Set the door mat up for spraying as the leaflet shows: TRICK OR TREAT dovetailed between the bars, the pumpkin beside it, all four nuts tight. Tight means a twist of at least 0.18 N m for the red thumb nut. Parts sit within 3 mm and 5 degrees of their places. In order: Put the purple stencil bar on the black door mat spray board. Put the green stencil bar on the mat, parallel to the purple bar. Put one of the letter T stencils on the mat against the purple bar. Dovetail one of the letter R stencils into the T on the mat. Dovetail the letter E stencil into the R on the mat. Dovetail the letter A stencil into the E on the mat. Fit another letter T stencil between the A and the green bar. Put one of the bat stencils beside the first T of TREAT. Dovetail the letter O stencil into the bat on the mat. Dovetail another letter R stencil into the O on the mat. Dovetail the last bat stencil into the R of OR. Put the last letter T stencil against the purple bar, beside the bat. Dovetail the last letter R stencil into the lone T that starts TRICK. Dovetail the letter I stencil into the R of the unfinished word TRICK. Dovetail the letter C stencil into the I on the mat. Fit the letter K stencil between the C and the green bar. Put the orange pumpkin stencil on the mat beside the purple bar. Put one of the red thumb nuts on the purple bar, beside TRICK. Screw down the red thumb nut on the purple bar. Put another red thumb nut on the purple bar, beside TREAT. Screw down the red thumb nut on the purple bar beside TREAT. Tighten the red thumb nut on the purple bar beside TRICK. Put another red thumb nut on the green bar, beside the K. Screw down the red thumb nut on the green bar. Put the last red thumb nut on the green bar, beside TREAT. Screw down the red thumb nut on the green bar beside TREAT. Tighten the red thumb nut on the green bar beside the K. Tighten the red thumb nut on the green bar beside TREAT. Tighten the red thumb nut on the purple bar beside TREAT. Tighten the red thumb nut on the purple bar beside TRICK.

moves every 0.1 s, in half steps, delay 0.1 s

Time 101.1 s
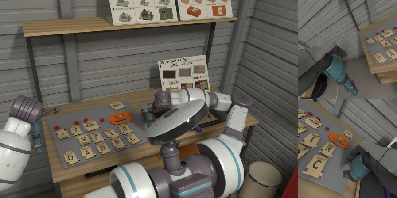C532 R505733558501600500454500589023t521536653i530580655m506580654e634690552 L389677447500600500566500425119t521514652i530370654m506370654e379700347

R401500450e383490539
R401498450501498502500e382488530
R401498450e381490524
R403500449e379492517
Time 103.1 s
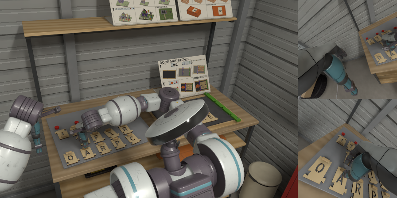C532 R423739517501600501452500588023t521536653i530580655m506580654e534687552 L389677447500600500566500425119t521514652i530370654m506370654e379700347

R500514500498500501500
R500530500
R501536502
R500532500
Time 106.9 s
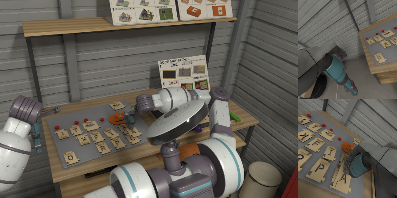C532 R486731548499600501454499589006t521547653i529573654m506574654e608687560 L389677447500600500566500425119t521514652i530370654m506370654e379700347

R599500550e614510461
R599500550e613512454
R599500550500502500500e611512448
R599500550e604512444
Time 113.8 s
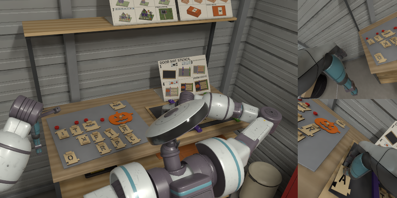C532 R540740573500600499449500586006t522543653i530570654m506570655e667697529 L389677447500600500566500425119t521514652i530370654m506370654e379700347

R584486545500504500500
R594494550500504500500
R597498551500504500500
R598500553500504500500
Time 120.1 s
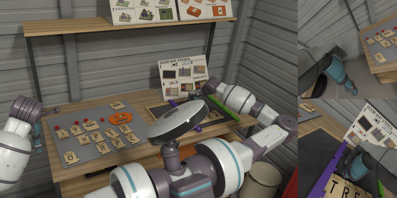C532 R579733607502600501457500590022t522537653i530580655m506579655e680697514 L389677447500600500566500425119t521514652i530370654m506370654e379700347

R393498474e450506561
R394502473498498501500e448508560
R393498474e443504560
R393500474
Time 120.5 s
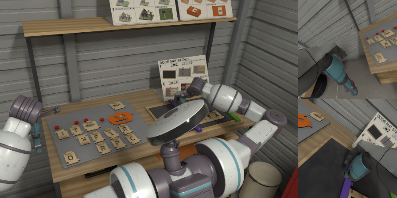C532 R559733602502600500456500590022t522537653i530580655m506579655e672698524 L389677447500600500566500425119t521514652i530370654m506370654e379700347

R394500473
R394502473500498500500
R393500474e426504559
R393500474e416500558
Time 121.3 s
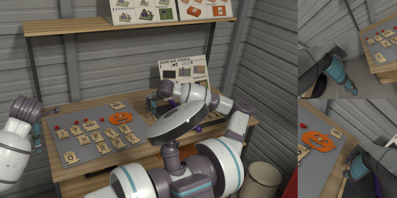C532 R512733591502600500455501589022t522537653i530580655m506579655e638700550 L389677447500600500566500425119t521514652i530370654m506370654e379700347

R393498474e404500538
R394500473e399500534
R394500473e398498529
R394500473e395496524
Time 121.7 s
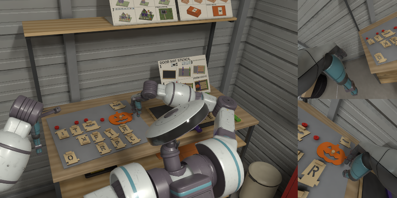C532 R489733585501600500455501589022t522537653i530580655m506579655e617700558 L389677447500600500566500425119t521514652i530370654m506370654e379700347

R393500474e392498519
R393498474e393498514
R394500473501498502500e395496508
R394500473e394496504
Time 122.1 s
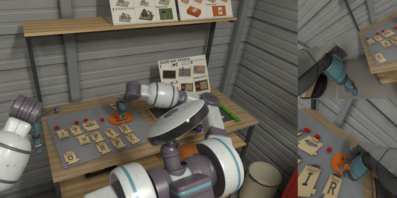C532 R466733579501600500454501589022t522537653i530580655m506579655e594699563 L389677447500600500566500425119t521514652i530370654m506370654e379700347

R393500474e398494499
R393500474
R394500473501498502500
R393500471e396494484
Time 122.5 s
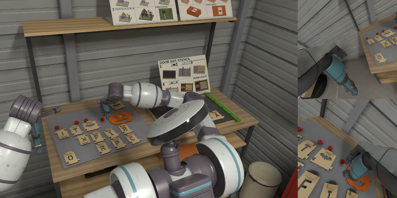C532 R442733574501600500454501589022t522537653i530580655m506579655e570698562 L389677447500600500566500425119t521514652i530370654m506370654e379700347

R394500473e398490478
R394500473e399492473
R394500473e396494468
R394500473501498502500e400494463
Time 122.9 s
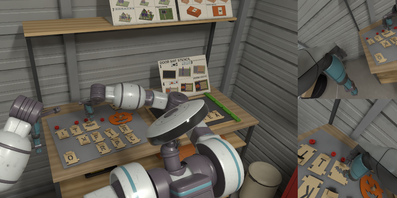C532 R419733568501600500453501588022t522537653i530580655m506579655e548696558 L389677447500600500566500425119t521514652i530370654m506370654e379700347

R399504477e408496460
R409512478e417500460
R440524485
R474530495
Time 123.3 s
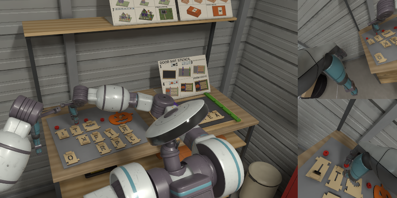C532 R398735563501600499452501588022t522537653i530580655m506579655e527695549 L389677447500600500566500425119t521514652i530370654m506370654e379700347

R497524502
R501510502
hold
hold
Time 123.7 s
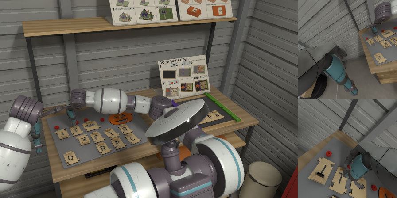C532 R397739563501600500452500588022t522537653i530580655m506579655e524698547 L389677447500600500566500425119t521514652i530370654m506370654e379700347

R501512497
R503522493
R502526496
R502524499
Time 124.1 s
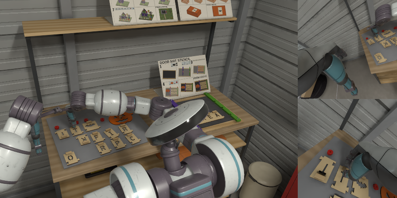C532 R397742562500600500452500588022t522537653i530580655m506579655e524699547 L389677447500600500566500425119t521514652i530370654m506370654e379700347

R505516492
R507506489
R505500492
R499502498
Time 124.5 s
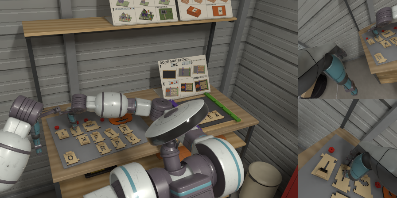C532 R398744560500600500452500588022t522537653i530580655m506579655e525702548 L389677447500600500566500425119t521514652i530370654m506370654e379700347

R498508504e500496500
R496514505
hold
R500506500
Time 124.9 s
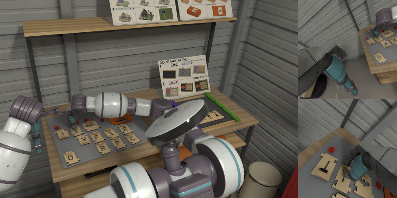C532 R397746561500600500452500588023t521536653i530580655m506579655e525701548 L389677447500600500566500425119t521514652i530370654m506370654e379700347

hold
Rt500504500i500496500m500496500
Rt500505500i500495500m500495500
Ri500495500m500495500
Rt500506500i500499500m500500499
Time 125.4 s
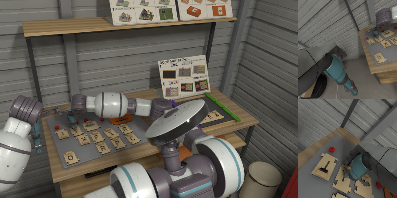C532 R397745561500600500452500588019t521538654i530577655m506577655e525702548 L389677447500600500566500425119t521514652i530370654m506370654e379700347

Rt500506500
Rt500506500
Rt500507499
Rt500508499
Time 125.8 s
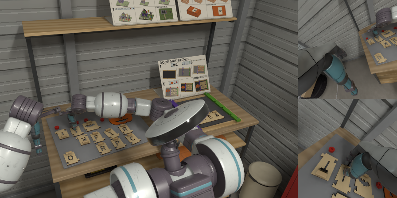C532 R397745561500600500452500588015t521542654i530577655m506577654e525702548 L389677447500600500566500425119t521514652i530370654m506370654e379700347

hold
Rt501506499
Rt501502499i500498499
Rt501510496i500492497m500497499
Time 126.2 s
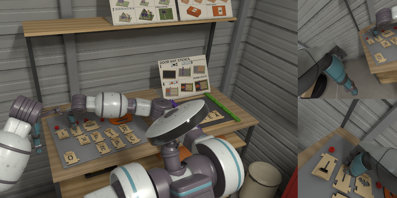C532 R397745561500600500452500588010t521547653i530577655m506577654e525702548 L389677447500600500566500425119t521514652i530370654m506370654e379700347

Rt502519493i499486496m500494498
Rt503525490i499483494m500492497
R498496501
R500482500
R505456501
R514432503
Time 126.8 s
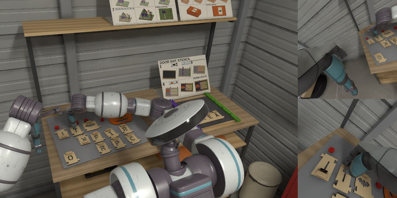C532 R397744561501600500452500588006t521549653i529575654m506576654e525701548 L389677447500600500566500425119t521514652i530370654m506370654e379700347

R534432510e528462516
R563454515e555474529
R588474526e582490539
R602492529e597504539
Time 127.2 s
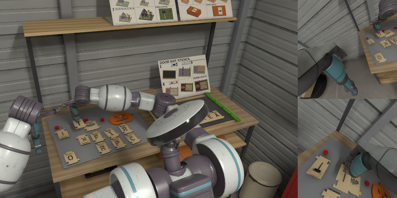C532 R405731563500600501452499588006t521549653i529575654m506576654e531695551 L389677447500600500566500425119t521514652i530370654m506370654e379700347

R608498530e602508536
R607502529499502498500e599510531
R607502529e603508526
R607502529e604506521
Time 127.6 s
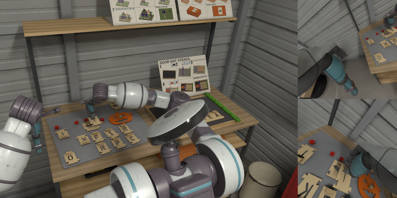C532 R427730569500600501453499588006t521549653i529575654m506576654e553696559 L389677447500600500566500425119t521514652i530370654m506370654e379700347

R607500529e608506516
R608502528e605506511
R608502528499502498500e605506506
R608502530e606506501
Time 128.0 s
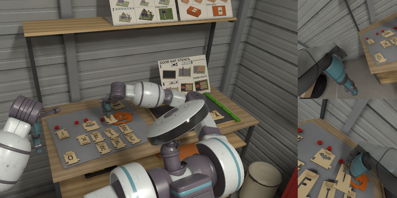C532 R450730575500600501453499588006t521549653i529575654m506576654e576697563 L389677447500600500566500425119t521514652i530370654m506370654e379700347

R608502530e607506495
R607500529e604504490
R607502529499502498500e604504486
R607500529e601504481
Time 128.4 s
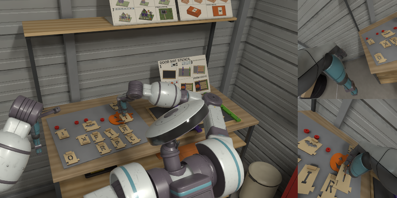C532 R473730581500600501454499589006t521549653i529575654m506576654e599699562 L389677447500600500566500425119t521514652i530370654m506370654e379700347

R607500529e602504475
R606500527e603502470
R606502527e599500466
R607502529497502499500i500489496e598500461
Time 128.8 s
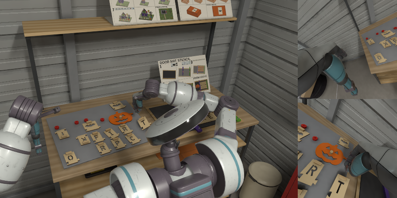C532 R497730587500600501454499589000t521558650i529570653m506570651e622699557 L389677447500600500566500425119t521514652i530370654m506370654e379700347

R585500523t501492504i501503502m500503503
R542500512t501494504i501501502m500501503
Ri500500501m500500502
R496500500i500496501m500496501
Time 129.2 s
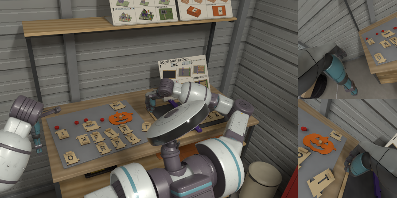C532 R514730591500600500455500589000t521553652i530572654m506572654e638700550 L390677447500600500566500425119t521514652i530370654m506370654e379700347

R497500499500502500500t500493500i500499500m500500501
R500500496500506500500t500489500i500504500m500504500
R496500490500512500500t500487500i500509500m500509500
R491500485500522500500t500489500i500509500m500509500
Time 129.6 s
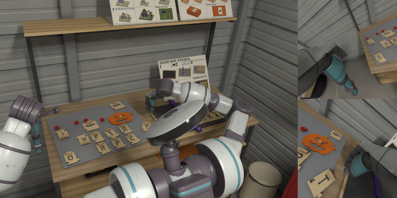C532 R514731591500600500457500590003t522547653i530570655m506571655e637700550 L389677447500600500566500425119t521514652i530370654m506370654e379700347

R486500481502530499500t500494500m500506500
R484500477502534499500
R484502477499536498500
R487504480499538498500e451494520
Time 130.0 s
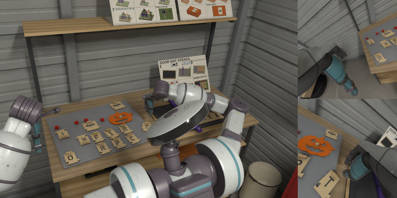C532 R511730587499600501476499597022t521537653i530579655m506580655e631700553 L389677447500600500566500425119t521514652i530370654m506370654e379700347

R489510481501536497500e450494519
R487520480501530497500e456502515
R487528482501522497500e461508512
R493536488e478514506
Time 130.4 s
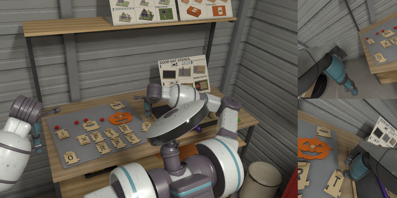C532 R508733582500600500502500600022t522537653i530579655m506580655e621699557 L389677447500600500566500425119t521514652i530370654m506370654e379700347

R496534493e494514501
R499518498
hold
hold
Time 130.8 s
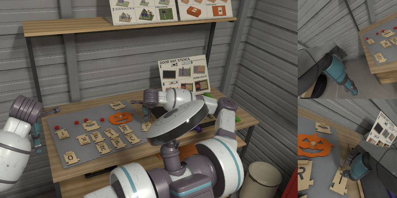C532 R507739581501600501506499600022t522537653i530579655m506580655e619702558 L389677447500600500566500425119t521514652i530370654m506370654e379700347

hold
R502514499498502501500
R502530499
R503536501498500501500
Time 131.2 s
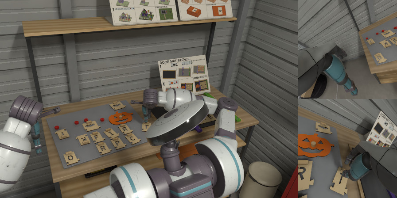C532 R507740581501600500507500600022t522537653i530579655m506580655e619702558 L389677447500600500566500425119t521514652i530370654m506370654e379700347

R500532500
R500518500
hold
hold
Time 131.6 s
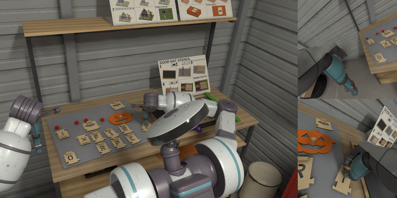C532 R507746581500600499507501600022t521537653i530579655m506580655e620706557 L389677447500600500566500425119t521514652i530370654m506370654e379700347

Rt500502500i500499500m500498500
Rt500505500i500495500m500495500
Rm500495500
Rt500506500i500495500m500495500
Rt500505500i500495500m500495500
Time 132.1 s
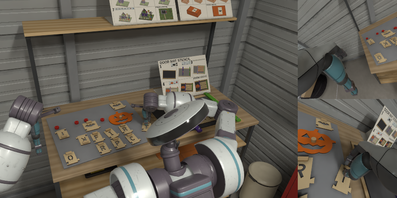C532 R507746580500600499507501600015t521540653i530576655m506576655e620706557 L389677447500600500566500425119t521514652i530370654m506370654e379700347

Rt500506500i500499500m500499500
R500506500t500507499
Rt500507499i500501499m500501499
Rt500505499
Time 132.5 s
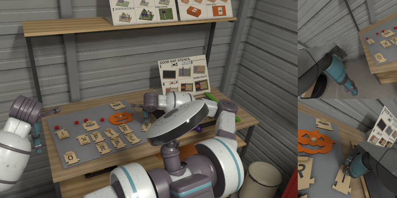C532 R507745580500600499507501600010t521544654i530575655m506575655e620706557 L389677447500600500566500425119t521514652i530370654m506370654e379700347

Rt501510497i499492498m500495498
Rt502518494i499485496m500491497
Rt503526490i499481494m501489496
R501502502
R500490500m501490496
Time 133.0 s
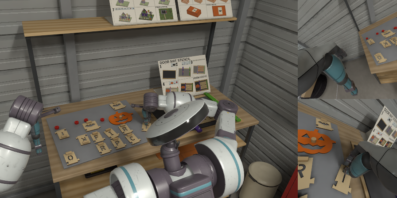C532 R507745580500600499507501600006t521546653i529573655m506573654e620706557 L389677447500600500566500425119t521514652i530370654m506370654e379700347

R503472501
R508446502e503470501
R520430506e512462497
R544440515500496500500e543468486
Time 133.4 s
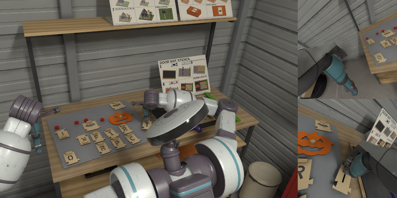C532 R508740581500600499507501600006t521546653i529572655m506573654e620703557 L389677447500600500566500425119t521514652i530370654m506370654e379700347

R571464524500492500500
R593486530500490500500
R601496532500488500500
R602500533500488500500e607498441
